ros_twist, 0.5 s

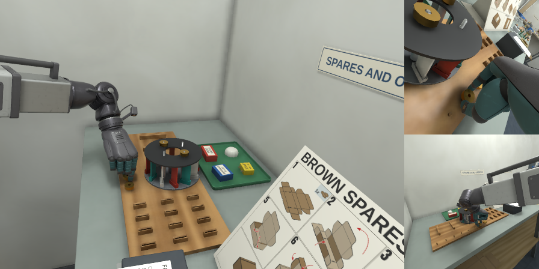R 616 37 879, 0 0 -100, 15 -99 0, 4, tips 15 29 122, 15 65 123, 6 33 77, -8 29 70, -16 30 61. Base. Camera 439 -605 1335, 49 76 -43, 86 -50 9

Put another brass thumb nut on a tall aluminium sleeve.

twist: {linear: {x: 0.031, y: -0.001, z: 0.137}, angular: {x: 0.00, y: 0.00, z: 0.41}}
gripper: {position: 0.000}
thumb: {thumb_x: 0.000, thumb_y: 0.000, thumb_z: 0.000}
index: {index_x: 0.000, index_y: 0.000, index_z: 0.000}
middle: {middle_x: 0.001, middle_y: -0.001, middle_z: -0.007}
ring: {ring_x: 0.000, ring_y: -0.001, ring_z: -0.007}
little: {little_x: -0.002, little_y: 0.002, little_z: -0.004}
cmd_vel: {linear: {x: 0.000, y: 0.000}, angular: {z: 0.000}}
